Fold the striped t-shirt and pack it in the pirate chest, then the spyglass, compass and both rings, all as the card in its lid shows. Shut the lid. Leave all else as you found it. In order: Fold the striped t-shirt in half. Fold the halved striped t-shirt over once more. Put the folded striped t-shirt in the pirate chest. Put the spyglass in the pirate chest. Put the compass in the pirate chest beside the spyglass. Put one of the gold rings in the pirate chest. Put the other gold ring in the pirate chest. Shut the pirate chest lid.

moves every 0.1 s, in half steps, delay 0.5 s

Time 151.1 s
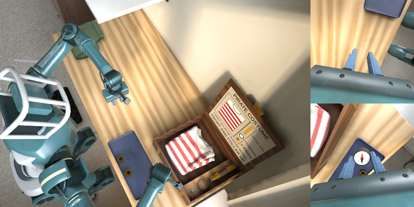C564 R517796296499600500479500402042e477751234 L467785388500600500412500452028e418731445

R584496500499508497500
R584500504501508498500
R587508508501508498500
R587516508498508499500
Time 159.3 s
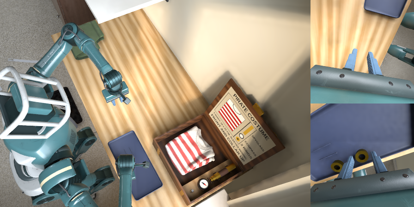C564 R481820310500600500532500405046e479755236 L467785388500600500412500452028e418731445

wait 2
R500500500500500500493
hold
R500500500500500500493
R500500500500500500493
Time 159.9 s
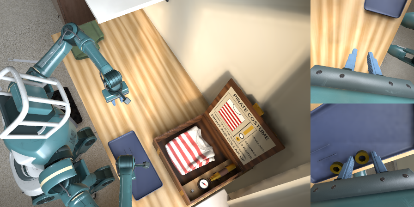C564 R481821311500600500532500405046e479755236 L467785388500600500412500452028e418731445

R500500500500500500493
hold
R500500500500500500493
hold
hold
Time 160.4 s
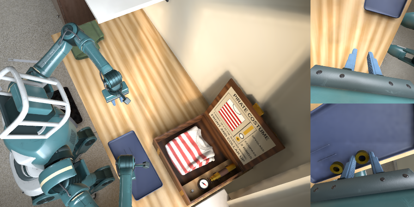C564 R481821311500600500532500405036e479755236 L467785388500600500412500452028e418731445

hold
R501482503
R503462504
R509446505500502500500e498480499
R517440502500506500500
R531444496500514500500
R549452490500518500500
